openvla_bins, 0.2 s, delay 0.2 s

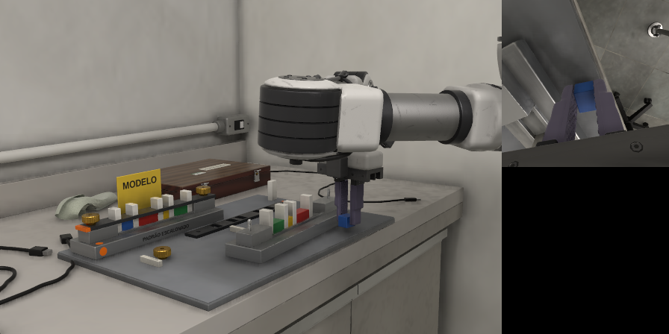R 175 88 1049, 1 98 18, 67 12 -73, 19. Camera 317, -2 -98 -18

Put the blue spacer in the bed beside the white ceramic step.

106 105 135 128 108 124 23
